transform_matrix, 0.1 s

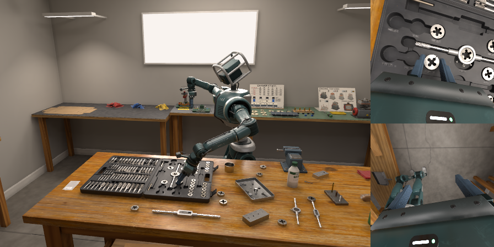R 301 -368 241, 0 1 -100, 0 -100 -1, 110. L 452 583 45, 51 -11 -85, -21 -98 0, 36. Base. Camera 505 1869 756, -6 -95 -29, -100 7 -1
right matrix: 1.000 0.000 0.000 0.301 0.000 -1.000 0.007 -0.368 0.000 -0.007 -1.000 0.241; gripper: 0.110
left matrix: 0.832 -0.212 0.513 0.452 -0.179 -0.977 -0.112 0.583 0.525 0.001 -0.851 0.045; gripper: 0.036
base: 0.000 0.000 0.000

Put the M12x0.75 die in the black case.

left matrix: 0.832 -0.212 0.513 0.452 -0.179 -0.977 -0.113 0.583 0.526 0.002 -0.851 0.044; gripper: 0.046
